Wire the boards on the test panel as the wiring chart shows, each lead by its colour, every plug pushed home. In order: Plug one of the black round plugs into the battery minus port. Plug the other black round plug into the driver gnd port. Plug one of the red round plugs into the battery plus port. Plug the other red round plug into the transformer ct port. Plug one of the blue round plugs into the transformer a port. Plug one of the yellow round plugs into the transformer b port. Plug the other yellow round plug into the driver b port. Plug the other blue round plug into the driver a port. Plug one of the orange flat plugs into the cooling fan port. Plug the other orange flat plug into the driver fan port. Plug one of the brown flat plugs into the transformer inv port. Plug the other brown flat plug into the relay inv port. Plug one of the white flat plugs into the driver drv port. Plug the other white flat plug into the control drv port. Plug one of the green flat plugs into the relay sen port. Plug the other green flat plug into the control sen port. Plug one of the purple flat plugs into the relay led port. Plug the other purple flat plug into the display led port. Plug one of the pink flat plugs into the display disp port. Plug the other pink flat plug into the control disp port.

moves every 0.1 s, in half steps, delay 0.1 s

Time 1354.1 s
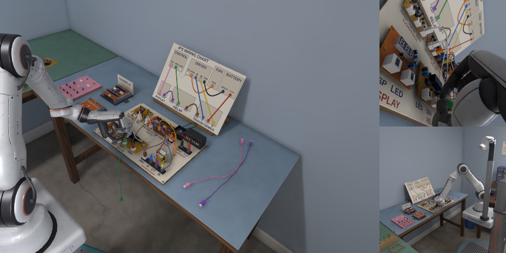C542 R453718459554578468576471558000t525554655i527577655m509564588r485562579l468559572e399590398

hold
hold
Rt505525485
hold
R502494496
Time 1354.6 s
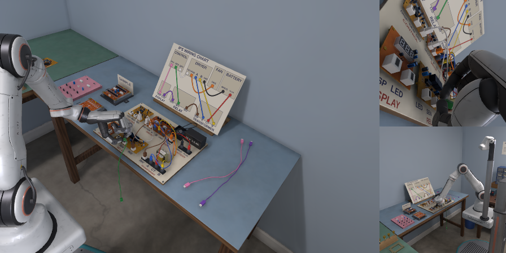C542 R453718459554578468576471558000t525554655i526577655m509564588r485562579l468559572e399590398

R499470493
R497444484t504523486i504483490
R491424466497502500500t503519489i503487493l500501500
R487420446493502501500t502514491i502490495m500501499r500501499l500501499
R483424431490504500500
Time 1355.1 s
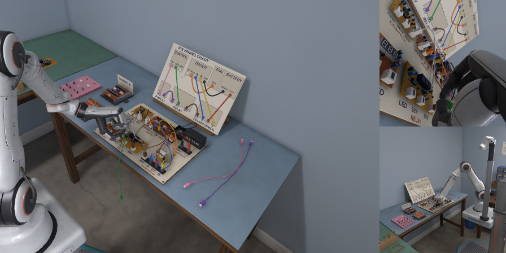C542 R451705454554577467576472558000t526554655i531575654m509564588r485562579l468560572e399581384

R484430423488506502500t501517489i498489494l501500500
R490430421488506502500t503520487i502486492m500500501r500499501
R498428422486506501500t503523485i503484491l501499501
R509422426486508501500t504525483i504482489
R521418434486508501500
